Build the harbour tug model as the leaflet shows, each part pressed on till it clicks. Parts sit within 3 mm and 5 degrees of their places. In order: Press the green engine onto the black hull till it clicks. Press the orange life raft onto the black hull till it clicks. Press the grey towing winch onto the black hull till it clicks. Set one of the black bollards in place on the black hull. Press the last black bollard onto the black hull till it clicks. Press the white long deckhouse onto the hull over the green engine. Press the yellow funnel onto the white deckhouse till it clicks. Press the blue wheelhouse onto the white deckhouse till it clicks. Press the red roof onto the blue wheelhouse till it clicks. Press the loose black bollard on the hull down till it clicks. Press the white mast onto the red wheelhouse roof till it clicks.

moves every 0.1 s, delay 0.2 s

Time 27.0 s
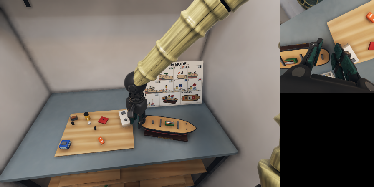C541 R495626351501600500416500554034e568476325

R477504495500483500500
R477506495500483500500
R477507496500483501500
R477509496499483501500e490516516
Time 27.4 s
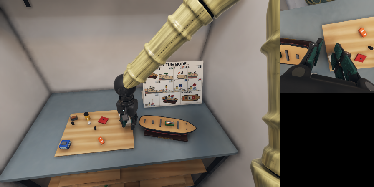C541 R485628349501600500405500530034e563479329

R477510496499483500500e488516517
R477510496500482500500e485515515
R477510495500483501500e484514513
R477511495500483501500e484515512
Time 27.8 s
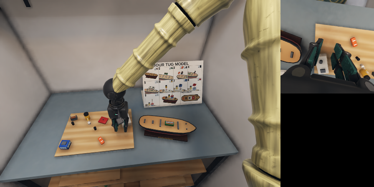C541 R475632348501600500400501504034e557486336

R478511496500483500500e483515512
R477512496500483500500e483516512
R477512496500483501500
R477512495500482501500
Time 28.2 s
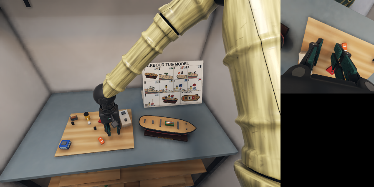C541 R465637346501600500403501478034e550492342

R478512495500482500500
R477513496500483500500
R477514496500484501500
R481514496500486501500
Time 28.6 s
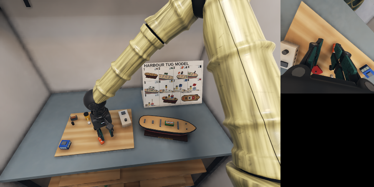C541 R455642344501600500412500452034e542499346

R485513497500488500500
R491508498501493500500
hold
hold
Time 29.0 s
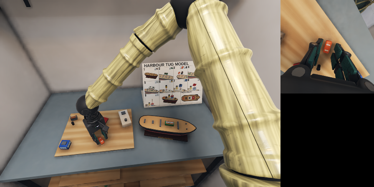C541 R447648342501600500423500436034e534506350

hold
R502508501
R502515502e500511507
R502516501499500501500e499512507
